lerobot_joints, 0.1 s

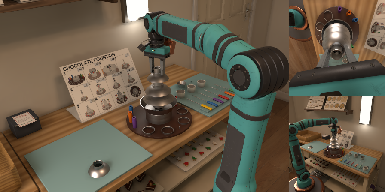R joints 27 -9 100 0 89 63, 509 -227 262, 0 0 -100, 100 0 0, 46. Camera -136 676 729, 56 -69 -47, -79 -61 -5
{"j1.pos": 26.9, "j2.pos": -9.0, "j3.pos": 100.3, "j4.pos": 0.0, "j5.pos": 88.8, "j6.pos": 63.2, "grip.pos": 41}

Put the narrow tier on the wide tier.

{"j1.pos": 26.8, "j2.pos": -9.2, "j3.pos": 102.6, "j4.pos": 0.0, "j5.pos": 86.6, "j6.pos": 63.2, "grip.pos": 33}
